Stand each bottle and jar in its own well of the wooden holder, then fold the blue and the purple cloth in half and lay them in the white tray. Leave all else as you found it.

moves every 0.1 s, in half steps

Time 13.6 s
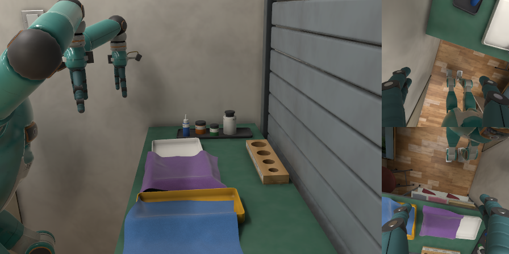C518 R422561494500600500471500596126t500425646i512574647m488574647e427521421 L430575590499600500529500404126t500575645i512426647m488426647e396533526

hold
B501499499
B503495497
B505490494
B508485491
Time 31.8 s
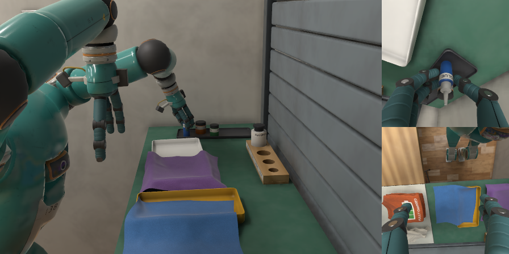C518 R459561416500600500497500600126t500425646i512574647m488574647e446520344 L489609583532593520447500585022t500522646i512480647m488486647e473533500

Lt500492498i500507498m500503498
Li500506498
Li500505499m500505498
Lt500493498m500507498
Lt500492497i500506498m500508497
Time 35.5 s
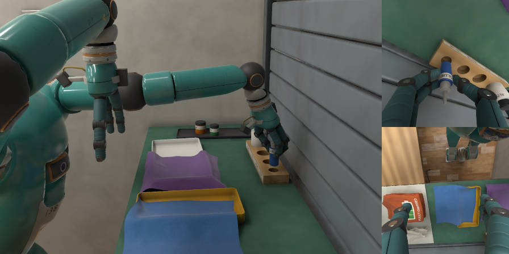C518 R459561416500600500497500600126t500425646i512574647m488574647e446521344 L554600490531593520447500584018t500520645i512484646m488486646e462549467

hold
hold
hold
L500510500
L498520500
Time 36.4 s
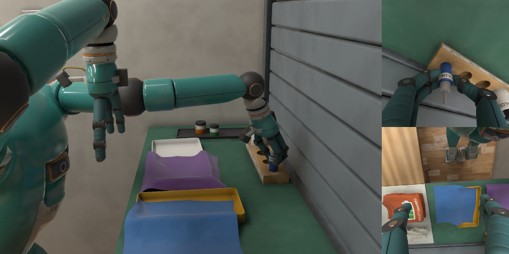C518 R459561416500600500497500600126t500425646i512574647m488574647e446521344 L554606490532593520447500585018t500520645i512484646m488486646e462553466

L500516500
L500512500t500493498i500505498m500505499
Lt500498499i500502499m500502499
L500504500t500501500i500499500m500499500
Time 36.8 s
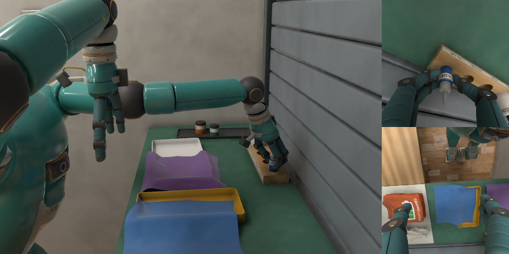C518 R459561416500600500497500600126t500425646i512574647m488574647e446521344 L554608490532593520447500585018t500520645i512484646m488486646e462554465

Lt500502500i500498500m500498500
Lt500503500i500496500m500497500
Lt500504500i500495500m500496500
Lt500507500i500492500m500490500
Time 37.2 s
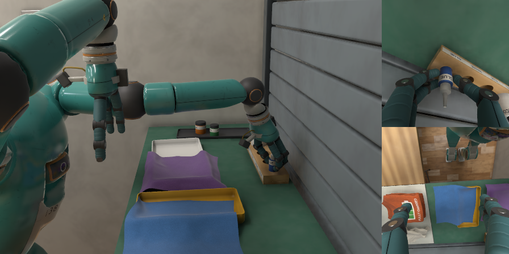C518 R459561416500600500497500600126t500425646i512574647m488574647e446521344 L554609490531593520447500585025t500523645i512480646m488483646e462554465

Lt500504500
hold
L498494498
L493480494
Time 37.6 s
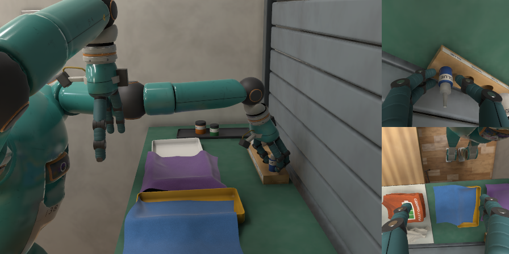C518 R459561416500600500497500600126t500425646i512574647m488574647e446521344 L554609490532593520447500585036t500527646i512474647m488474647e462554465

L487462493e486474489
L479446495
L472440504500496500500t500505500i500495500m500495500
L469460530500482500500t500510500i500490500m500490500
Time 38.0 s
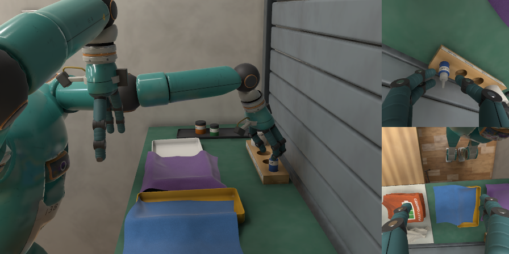C518 R459561416500600500497500600126t500425646i512574647m488574647e446521344 L550598489532593520446500584038t500528646i512473647m488473647e458548462

L467478556500470500500i500490500m500490500
L468490573500464500500
L466494581500464500500e503494505
L465498585500462502500e508490512
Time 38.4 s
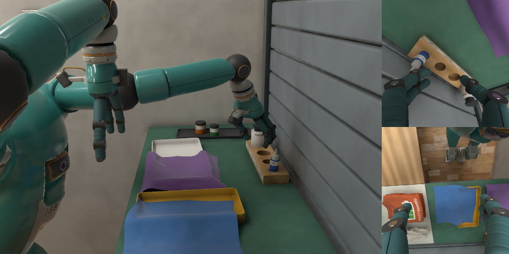C518 R459561416500600500497500600126t500425646i512574647m488574647e445520344 L542595503526593527427501569056t500537646i512464647m488463647e457547462

L466498583500462502500
L466498583500462500500
L465496585502464500500
L464496582502464500500
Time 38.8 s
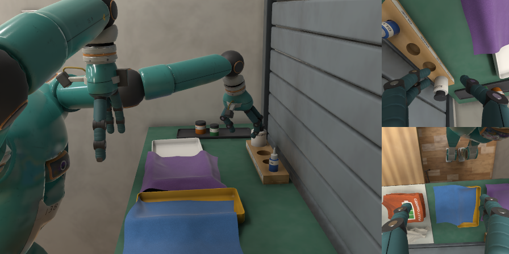C518 R459561416500600500497500600126t500425646i512574647m488574647e445520344 L535594522517593533411500546057t500537646i512464646m488463647e460547465

L466496583500462500500e519496527
L466496583500462500500e520490531
L466498583500464500500
L466496583500464500500
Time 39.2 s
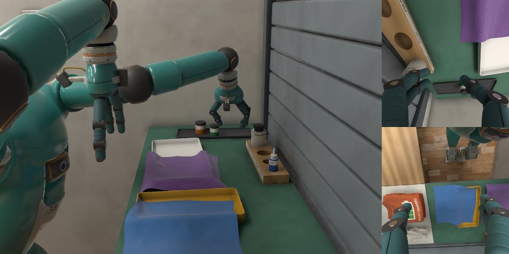C518 R459561416500600500497500600126t500425646i512574647m488574647e446521344 L527594539508593537402500520057t500537646i512464646m488463647e465546471

L466496583500464500500
L466498583500464500500
L465498585500462500500e525494553
L465496585500462502500
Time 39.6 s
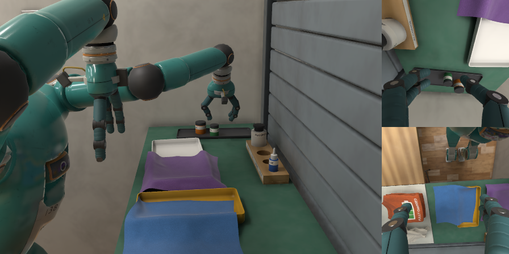C518 R459561416500600500497500600126t500425646i512574647m488574647e446521344 L519593557498593537400501492057t500537646i512464646m488463647e470545481

L465496585500464502500
L465498585502464500500
L466500583502464500500e519502563
L467504579500466500500e515498565
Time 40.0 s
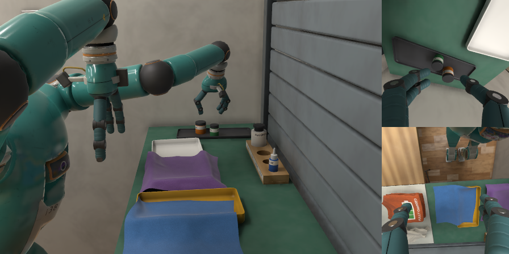C518 R459561416500600500497500600126t500425646i512574647m488574647e446521344 L513592573488593536405500469057t500537646i512464646m488463647e475546495

L471510567500470500500
L480518545500476500500
L489516524500482498500
L495514511500490498500
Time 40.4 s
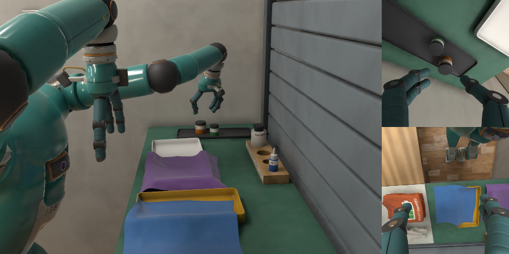C518 R459561416500600500497500600126t500425646i512574647m488574647e446521344 L507595586481593532414500449057t500537646i512464646m488463647e478547505

L499510506500496500500
L500508502
hold
hold
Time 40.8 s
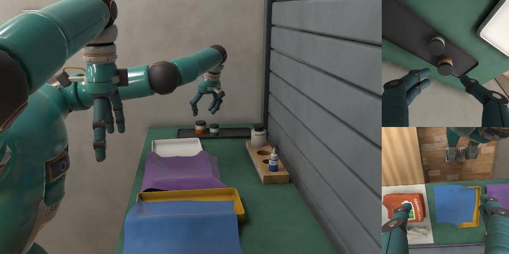C518 R459561416500600500497500600126t500425646i512574647m488574647e446521344 L507597587480593531415500447057t500537646i512464646m488463647e478549506

L500502500
L497514505
L493530513
L492544517
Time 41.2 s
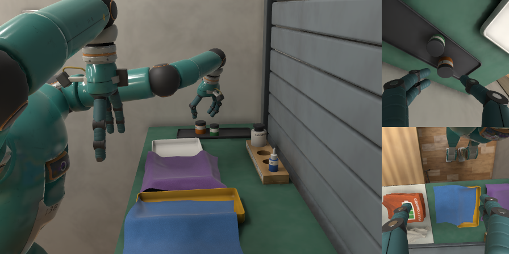C518 R459561416500600500497500600126t500425646i512574647m488574647e446521344 L506601589480593532415500447057t500537646i512464646m488463647e478550506

L492550519t500498500i500502500m500503500
L492546519t500496500i500503500e502520509
L492538517t500497500m500503500e501514506
L494524509t500499500i500501500m500501500
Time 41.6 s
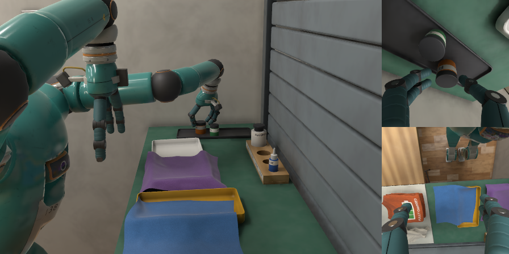C518 R459561416500600500497500600126t500425646i512574647m488574647e446521344 L504611592480593531415500447052t500534646i512466647m488466647e479555509

L497512503t500495499i500504499m500504499
Lt500497500i500503500m500503500
Lt500496500
Lt500492499i500506500m500506500
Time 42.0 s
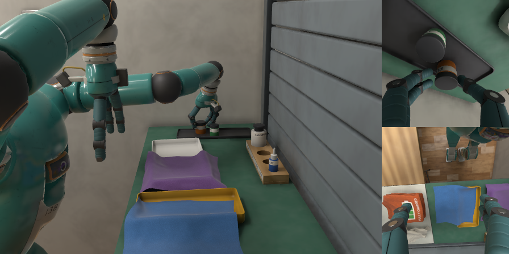C518 R459561416500600500497500600126t500425646i512574647m488574647e446521344 L504611592480593532415500447045t500531645i512469646m488469647e479556509

Lt500495500i500505500m500505500
Lt500495500m500505500
Lt500499500i500501500m500505500
Lt500501500i500499500m500505500
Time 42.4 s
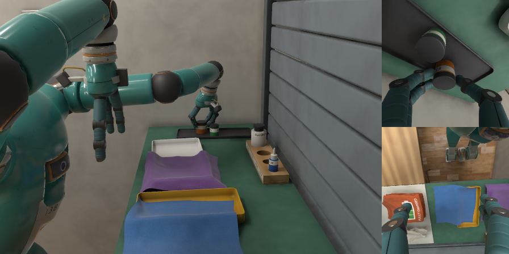C518 R459561416500600500497500600126t500425646i512574647m488574647e446521344 L504611592480593532415500447037t500527645i512472646m488473647e479556509

Lt500496499i500503499m500503499
Lt500490497i500507498m500505498
Lt500487496i500509498m500506498
Lt500491498i500506499m500506499
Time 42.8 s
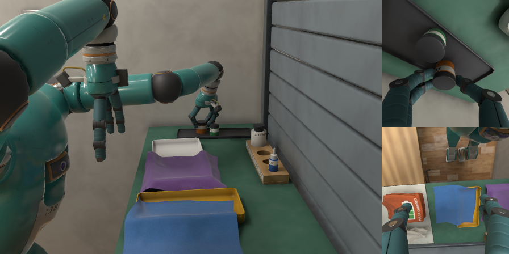C518 R459561416500600500497500600126t500425646i512574647m488574647e446521344 L504611592480593532415500447035t500525645i512473646m488474646e479556509

Li500507499
Lt500492498m500507498
hold
Lt500491498m500508498
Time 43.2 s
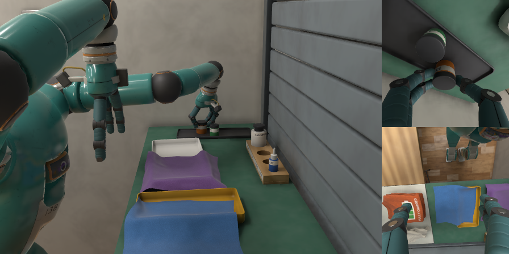C518 R459561416500600500497500600126t500425646i512574647m488574647e446521344 L504611592480593532415500447035t500525645i512473646m488474646e479556509

L500498500
L500486500500502500500t500490497i500508498
L498470500500506500500
L497456495500514500500
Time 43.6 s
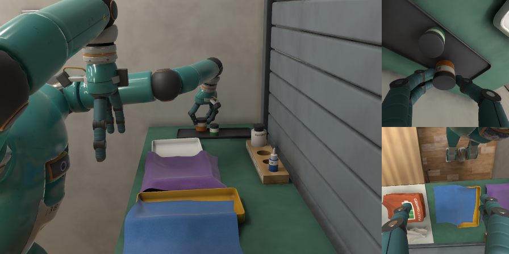C518 R459561416500600500497500600126t500425646i512574647m488574647e446521344 L504607592481593532413500450034t500525645i512473646m488474646e479554508

L492448488500522500500m500508498
L482450468502530500500t500488497i500509498m500510498e487458446
L475458447502536500500
L481472438500538500500
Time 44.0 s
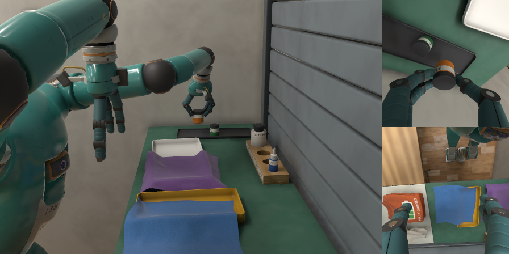C518 R459561416500600500497500600126t500425646i512574647m488574647e446520344 L500597584490593536404501471034t500525645i512473646m488474647e476546497

L491486439500538502500i500510498
L511492431500538502500
L525494422500538500500e468488430
L541494413500536500500e469494436
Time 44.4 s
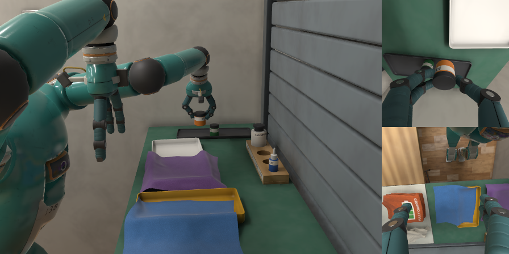C518 R459561416500600500497500600126t500425646i512574647m488574647e446521344 L503596569500593538400500500034t500525645i512473646m488474647e470543482

L552496409500534500500e471500445
L558498410500534502500e473500453
L559500415500536502500
L563498419500538500500
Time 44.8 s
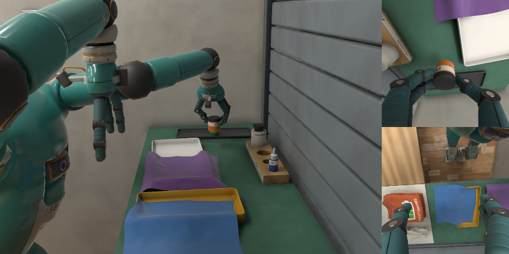C518 R459561416500600500497500600126t500425646i512574647m488574647e446521344 L516595550509593537403499526034t500525645i512473646m488474647e464543471

L564500420498538500500
L567500427498538500500
L567500435500538500500e495496495
L567500445500540500500
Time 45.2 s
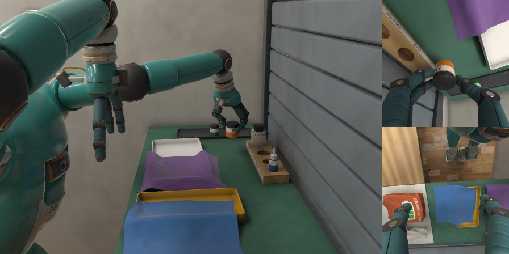C518 R459561416500600500497500600126t500425646i512574647m488574647e446521344 L529595536518593533413499549034t500525645i512473646m488474647e462544468

L569498454498538498500
L574500459498538498500
L578502460500538500500
L571510466500536500500
